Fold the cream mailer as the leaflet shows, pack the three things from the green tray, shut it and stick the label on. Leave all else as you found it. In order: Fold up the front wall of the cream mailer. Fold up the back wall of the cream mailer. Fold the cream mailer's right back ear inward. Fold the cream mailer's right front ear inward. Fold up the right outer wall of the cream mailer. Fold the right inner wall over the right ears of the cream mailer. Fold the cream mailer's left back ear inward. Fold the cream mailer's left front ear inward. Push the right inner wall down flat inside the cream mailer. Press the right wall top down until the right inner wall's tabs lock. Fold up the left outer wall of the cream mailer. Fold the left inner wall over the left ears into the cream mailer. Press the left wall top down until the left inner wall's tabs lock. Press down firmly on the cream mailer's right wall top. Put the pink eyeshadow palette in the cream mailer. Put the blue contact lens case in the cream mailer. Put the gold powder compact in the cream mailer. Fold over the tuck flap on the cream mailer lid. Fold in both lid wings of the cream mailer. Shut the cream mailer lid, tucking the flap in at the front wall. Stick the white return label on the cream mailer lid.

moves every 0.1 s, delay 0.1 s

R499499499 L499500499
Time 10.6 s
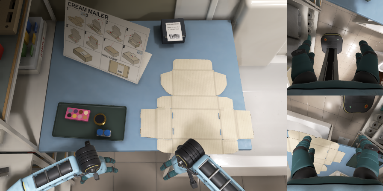C567 R535771297500600500405500468112t519434631i519566631m481566631r481434631e581711235 L457786295500600500595500532112t519566631i519434631m481434631r481566631e392741256

B500498499
B502492496
B503484492
B505476488
R504501500 B506468485
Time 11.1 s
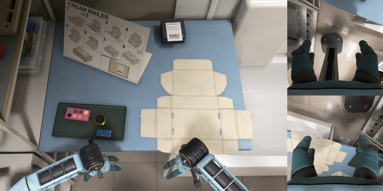C567 R540771298500600500405500469112t519434631i519566631m481566631r481434631e585711236 L462786297500600500595500531112t519566631i519434631m481434631r481566631e396741258

L503499499 B508462482
B509456479
B509451476
B510446474
B510443472
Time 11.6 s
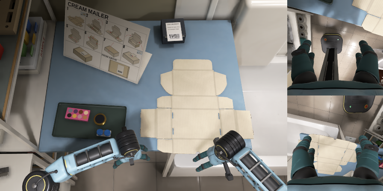C567 R570771304500600500403500477112t519434631i519566631m481566631r481434631e607711238 L492786309500600500597500523112t519566631i519434631m481434631r481566631e420741275

B511440471
B511439470
B511439470
B511440471
B511441472
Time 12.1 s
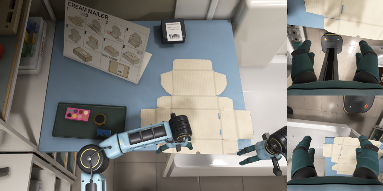C567 R612771308500600500401500488112t519434631i519566631m481566631r481434631e641711239 L535786322500600500599500512112t519566631i519434631m481434631r481566631e459741296

B510444473
B510449475
B509454478
B508459480
B507465483
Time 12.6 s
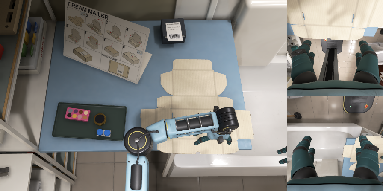C567 R648771308500600500400500497112t519434631i519566631m481566631r481434631e671711236 L573786329500600500600500503112t519566631i519434631m481434631r481566631e495741311

B505473487
B504480491
B502488494
hold
hold
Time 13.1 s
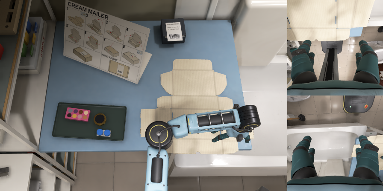C567 R663771307500600500400500501112t519434631i519566631m481566631r481434631e685710234 L588786331500600500600500499112t519566631i519434631m481434631r481566631e513741316

hold
hold
hold
hold
hold
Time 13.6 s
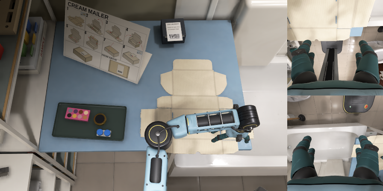C567 R662771307500600500400500501112t519434631i519566631m481566631r481434631e685711234 L588786331500600500600500499112t519566631i519434631m481434631r481566631e513741316

hold
hold
hold
hold
R488507502503501510500t500507500i500493500m500493500r500507500 L502499493487494493500t500495500i500505500m500505500r500495500
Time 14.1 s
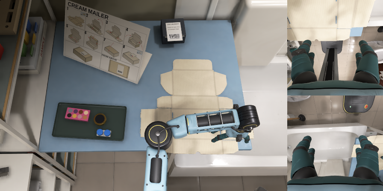C567 R662771307500600500400500501112t519434631i519566631m481566631r481434631e685711234 L588785331500600500600500499112t519566631i519434631m481434631r481566631e513741316

R477514506505503519500t500512500i500488500m500488500r500512500 L505498489474488485500
R468518512507504526500t500511500i500489500m500489500r500511500 L507495491465483479500t500495500i500505500m500505500r500495500
R464517517507505527500t500511499i500489499m500489499r500511499 L507491499464482477500t500495500i500505500m500505500r500495500
R463513521508505528500t500511500i500489500m500489500r500511500 L507487506464482475500t500495500i500505500m500505500r500495500
R462509522508506528500t500511500i500489500m500489500r500511500 L506484513465481474500t500496500i500504500m500504500r500496500
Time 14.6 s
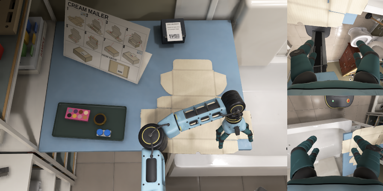C567 R650777312470595508405469505086t519450631i519552631m481552631r481448631e690718234 L591783328528589464595479523101t519558631i519441631m481441631r481559631e509750317

R463505524509507528500t500512500i500488500m500488500r500512500 L505481519467480473500t500496500i500504500m500504500r500496500
R463502525509508527500t500512500i500489500m500489500r500511500 L504478526469479472500t500496500i500504500m500504500r500496500
R463499526508509527500t500512500i500489500m500489500r500511500 L500476534470477472500t500496500i500504500m500504500r500496500
R464497526508510527500t500512500i500488500m500488500r500512500 L497476541471475472500t500496500i500504500m500504500r500496500
R465494528508511527500t500511500i500488500m500488500r500512500 L493476549473473472500t500496500i500504500m500504500r500496500
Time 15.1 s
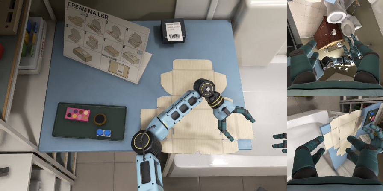C567 R633779323436573523427432509051t519468631i519536631m481536631r481464631e695729238 L594773338572544446569465564089t519552631i519447631m481447631r481553631e503765315

R467491528508512526500t500505500i500489500m500489500r500511500 L489477554475472472500t500496500i500504500m500504500r500496500
R468488529507512526500t500504500i500494500m500494500r500506500 L485478560476470472500t500496500i500504500m500504500r500496500
R470487529506513526500t500503499i500496499m500496499r500504499 L481480565477469473500t500495500i500504500m500504500r500496500
R472486530505515526500t500510497i500488496m500488496r500512496 L476483570478467475500t500495500i500504500m500504500r500496500
R473485530504516525500t500501500i500498500m500498500r500502500 L472485572479466476500t500495500i500504500m500504500r500496500
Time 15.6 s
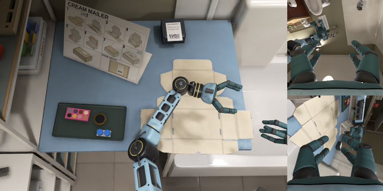C567 R619774336419540542461409512030t519478631i519524631m481524631r481476631e698740245 L589762365597492478520476595077t519545631i519452631m481452631r481548631e500776310

R475485530503517524500t500498501 L469487573479465478500t500495500i500504500m500504500r500496500
R476485529501517524500 L467489573479464480500t500495500i500504500m500504500r500496500
R478487528499518524500 L467491572479463482500t500495500i500504500m500504500r500495500
R479489527497519523500 L467491570479462484500t500495500i500504500m500504500r500495500
R479492526495519521500 L469491566478461486500t500495500i500505500m500505500r500495500
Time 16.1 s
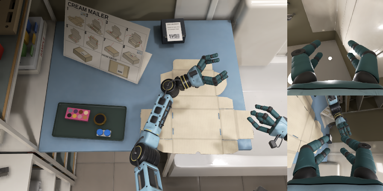C567 R608767350423510563500401516028t519478631i519522631m481522631r481478631e698753254 L575757399586464536465509593064t519538631i519458631m481458631r481542631e501783307

R478494523493519519500 L472489561477461489500t500495500r500495500
R477499519490518517500 L479485550476463492500t500495500i500505500m500505500r500495500
R476504515488518515500 L488480538477466495500t500495500i500505500m500505500r500495500
R474510510486517512500 L497476521477469498500t500495500i500505500m500505500r500495500
R473514505484515510500e478521536 L504476507477473502500t500495500i500505500m500505500r500495500e490444519
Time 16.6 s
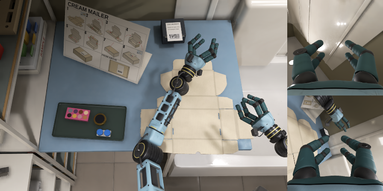C567 R600766360440501580530407523028t519478631i519522631m481522631r481478631e693766268 L565752423552473581430541558051t519531631i519464631m481464631r481536631e504780309

R470518498482513507500 L510480492476478506500t500495500i500505500m500505500r500495500e495443516
R468521492480512504500 L516487478474483510500t500495500i500505500m500505500r500495500
R467525485479510500500 L521498464471489515500t500495500i500505500m500505500r500495500
R467528479478508497500 L523511453468494519500t500494500i500505500m500505500r500494500
R468529473479506493500 L518529447465501521500t500494500i500506500m500506500r500494500
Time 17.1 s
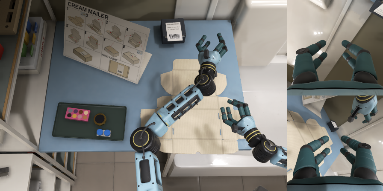C567 R586776359458522588545421542028t519478631i519522631m481522631r481478631e682775283 L570747418522515596412545513036t519523631i519471631m481471631r481528631e502758315

R471529469479505490500 L512544445463506522500t500494500i500506500m500506500r500494500
R474528465480503487500e466506529 L501556447462510520500t500494500i500506500m500506500r500494500
R477527462481502485500e465504527 L492563450462511517500t500494500i500506500m500506500r500494500
R482526458482500483500e465503524 L484566452462512512500t500494500i500506500m500506500r500494500
R486525456483500480500e464503522 L480565453462512508500t500494500i500506500m500506500r500494500
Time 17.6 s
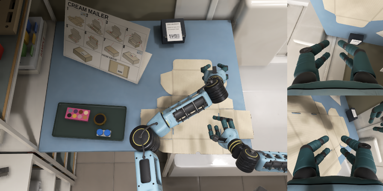C567 R575790344470554579535430562028t519478631i519522631m481522631r481478631e666780296 L573770395518568571402521504018t519513631i519479631m481479631r481520631e502754316

R492522454485499478500e464502519 L475563453462511502500t500494500i500506500m500506500r500494500
R497520454487498476500e463501517 L472561452461509498500t500494500i500506500m500506500r500494500
R503517454488498474500e465496517 L469557450459507491500i500506500m500506500r500494500
R507513458490497474500e470471524 L470550452460504487500i500506500m500506500r500494500
R507508472493498481500e480465521 L478532467472502489500i500506500m500506500r500494500
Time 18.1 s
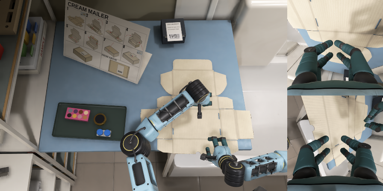C567 R574800323491576565509436576028t519478631i519522631m481522631r481478631e651781304 L562798372527595518404526506001t519505631i519488631m481488631r481511631e493763313

Re491474513 L489515483485500494500i500506500m500506500r500494500
R503501496 Lt500499499i500502499m500502499r500498499
L501501499t500493496i500511495m500510495r500490495
R502499499500501500500 Lt500495498i500506497m500505497r500495497
hold
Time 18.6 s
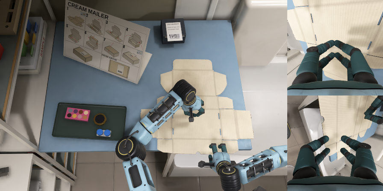C567 R575802318500579561500439579028t519478631i519522631m481522631r481478631e646772309 L558804366534594500406534501000t519504631i519492631m481493631r481506631e489769310

hold
R499505498501500500500 L500523500
R500510497503500500500e501496501 L501544500t500497499i500505498
R500514496504500500500e501494502 L500548500
R500514496504500500500e500493502 L500535500
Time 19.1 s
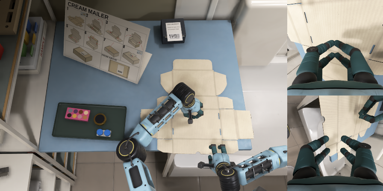C567 R575804318501577563501437577028t519478631i519522631m481522631r481478631e645772309 L558813366534594499406534500000t519504631i519492631m481493631r481506631e489772309

R500514495504500500500e498495502 L500523499t500498498
R500514495504500500500e498494503 L500517499
R500514496504500500500e498495503 Li500504498r500497499
R500514497503500500500e497497502 L502509498t500491496i500517491m500516492r500487493
R501515498503500500500e497500501 L510508493t500485492i500529482m500528483r500477486
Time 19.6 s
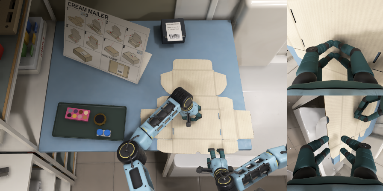C567 R575809316501573568501432573028t519478631i519522631m481522631r481478631e644769311 L558821366535594500406535501000t519502629i519490632m481492631r481503629e490775308

R501513498503500500500 L517508488t500482489i500534477m500533478r500473481
R501509498 L517507488
Lt500483490
Lr500474483
R501500499
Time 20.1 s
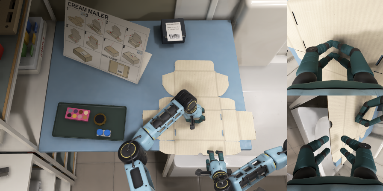C567 R575814316501571571501429571028t519478631i519522631m481522631r481478631e642769311 L562821363535594500406535500000t518500628i519491631m481492631r481501627e491776308

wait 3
R502499500
hold
R502500500
hold
hold
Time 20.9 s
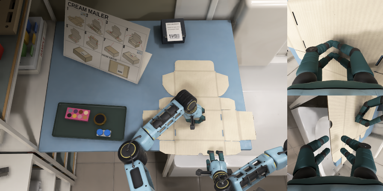C567 R575814316501571570501430571028t519478631i519522631m481522631r481478631e643769311 L562821363535594500406535500000t518500628i519491631m481492631r481501628e491776308

hold
R498508503 L503507497
R496517507 L503508497
R496522508
R499521508
R501515510
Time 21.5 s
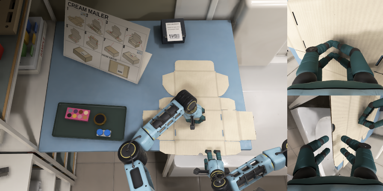C567 R574820318501571571501429571028t519478631i519522631m481522631r481478631e642771310 L562821363535594500406535500000t518500628i519491631m481492631r481501628e491776308

R502509513
R502503515e505493501
R501500514
R501495511
R501491506
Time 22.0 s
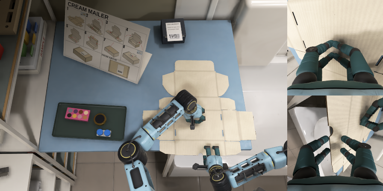C567 R574823324501571570501430571028t519478631i519522631m481522631r481478631e644771310 L562821363535594500406535500000t518500628i519491631m481492631r481501628e491776308

R501487502
R501485501
R501482502 L502508498
R501480503
R501479506r500502499
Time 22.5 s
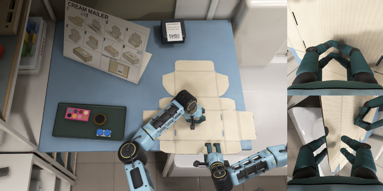C567 R574817325501571570501430571030t519476632i519522631m481522631r481476632e645768311 L562821363535594500406535501000t518500628i519491631m481492631r481501628e491776308

R501479509t500503499
R501479514t500504499r500504499e505487502
R501481518501500500500r500505499e506486502
R501484521t500505499r500506498e506485502
R501487524t500506499r500506498e507488501
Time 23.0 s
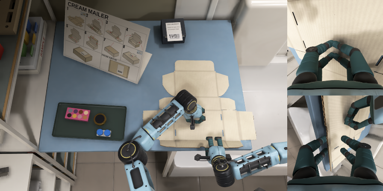C567 R574809330501571571500429571031t519475632i519522631m481522631r481474632e647764311 L562821363535594500406535500000t518500628i519491631m481492631r481501628e491776308

R502492525r500506498
R502496526t500506499
R502500525r500505499
R502504524t500505498r500505499
R501507523
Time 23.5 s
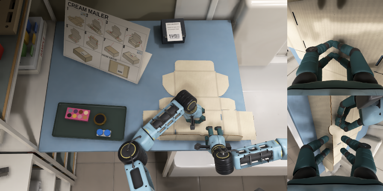C567 R574806341501571571500429571028t519478631i519522631m481522631r481478630e649760311 L562821363535594501406535500000t518500628i519491631m481492631r481501628e491777308

R501510521
R501512518t500503499r500501500
R502513514t500502500r500499501
R502511510r500497501
R501508506499500500500t500501501r500496501
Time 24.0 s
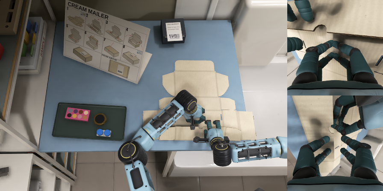C567 R574810348501571571500429571026t519480630i519522631m481522631r481481630e649761311 L562821363535594501406535500000t518500628i519491631m481492631r481501628e491777308

R501501502496500500500t500500501
R501494497492500500500t500499501r500494502
R501489492489501500500t500498501r500494502e502491501
R501486486486501500500t500498501e502491501
R501488482483501500500t500498501e500493501
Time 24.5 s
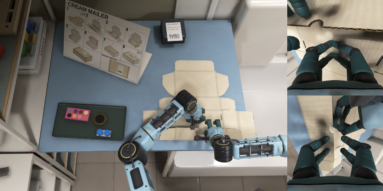C567 R574807346500578563500437578027t519479631i519522631m481522631r481477631e650760311 L562821363535594500406535500000t518500628i519491631m481492631r481501628e491777308

R501492480481500500500r500501500e500494501 L502506498
R500497480480500500500e499497501 L502496498
R500501479480500501500r500502499e499502500 L502483498
R500500478482500501500 L502468498
R500497478484500500500 L499458499r500474481
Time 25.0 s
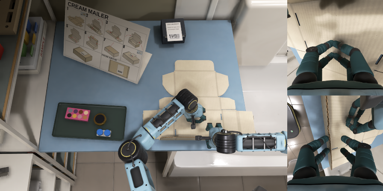C567 R574805338500592539501461592029t519477632i519522631m481522631r481477631e650758311 L562818363534594500406534500000t518500629i519491631m481492631r481501628e491776308

R500498484489500500500t500500499 L493462505t500482489
R500501492493500500500 L486472513
R500504498496500500500 L481478519
R500504500497500500500 L481482519
R500503500 L486487512
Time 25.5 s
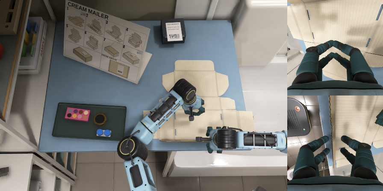C567 R574805333500597526500474597029t519477631i519522631m481522631r481478631e650759311 L557804368534594500406534500000t518500629i519491631m481492631r481501628e490769310

R500501499499500500500 L493493505t500488493i500526485m500526485r500481488
Lt500494497i500517491m500516491r500490494
Lt500501500i500507497m500506497r500500499
Lt500502500i500504498m500503498r500502500
Lt500502500r500502500
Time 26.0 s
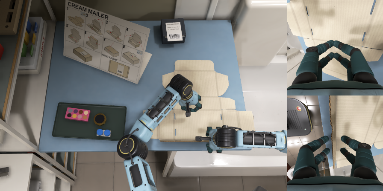C567 R574806333500597524500476597029t519477631i519522631m481522631r481478631e650760311 L555802370534594500406534500000t518503629i519491631m481492631r481504629e490767311

Li500503498
hold
R500500498 L501499498t500499500
Lr500498499
hold
L500500498t500502501i500501500m500500501r500501501
Li500501501
Lm500501501
R500497495505500500500 L500499501499495500500t500517501i500486500m500486500r500515501
R500493487513500500500 L501497505496485499500t500518501i500485500m500484500r500516501e503496502
